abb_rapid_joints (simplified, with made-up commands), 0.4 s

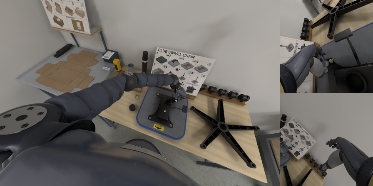R joints 62 86 -33 110 94 -61 5, 510 -386 534, 33 12 -94, 88 32 35, 94, tips 15 -8 124, 21 101 125, 4 101 125, -13 102 122, -27 99 105. L joints 64 -4 -94 43 93 -41 -36, 571 -120 73, -2 7 -100, -26 96 7, 0, tips 17 -36 106, 19 -56 107, 7 -43 70, -10 -41 62, -21 -40 56. Torso joints 730. Base. Head 21 57. Camera 116 25 728, 51 20 -84, 36 -93 0
T_ROB_R: MoveAbsJ [62.5,86.4,-32.8,110.1,94.2,-61.4,5.2], v10, fine, tool0;
T_ROB_R: g_MoveTo 93.9;
T_ROB_R: Set_thumb [15.3,-7.8,124.4];
T_ROB_R: Set_index [20.9,101.0,125.5];
T_ROB_R: Set_middle [3.7,101.3,125.0];
T_ROB_R: Set_ring [-12.7,101.6,121.6];
T_ROB_R: Set_little [-27.4,99.3,105.0];
T_ROB_L: MoveAbsJ [64.1,-3.7,-94.0,43.3,92.7,-41.1,-35.7], v10, fine, tool0;
T_ROB_L: g_MoveTo 0.0;
T_ROB_L: Set_thumb [17.5,-36.2,105.9];
T_ROB_L: Set_index [18.8,-56.2,107.3];
T_ROB_L: Set_middle [6.7,-42.8,70.1];
T_ROB_L: Set_ring [-10.1,-41.1,62.4];
T_ROB_L: Set_little [-21.3,-40.5,56.1];
Set_torso [730.0];
Set_base [0.0,0.0,0.0];
Set_head [20.9,56.7];

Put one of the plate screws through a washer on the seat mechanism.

T_ROB_R: g_MoveTo 94.0;
T_ROB_R: Set_thumb [15.1,-8.0,124.6];
T_ROB_R: Set_index [21.0,101.0,125.5];
T_ROB_R: Set_middle [3.7,101.1,125.1];
T_ROB_R: Set_little [-27.7,100.9,104.2];
T_ROB_L: MoveAbsJ [62.1,-2.3,-91.0,44.5,95.5,-41.8,-45.4], v30, fine, tool0;
T_ROB_L: g_MoveTo 7.4;
T_ROB_L: Set_thumb [17.3,-30.6,106.3];
T_ROB_L: Set_index [17.2,-62.7,108.3];
T_ROB_L: Set_middle [6.7,-43.0,73.5];
T_ROB_L: Set_ring [-10.3,-41.0,65.0];
T_ROB_L: Set_little [-21.3,-40.5,58.1];
Set_head [20.7,56.7];
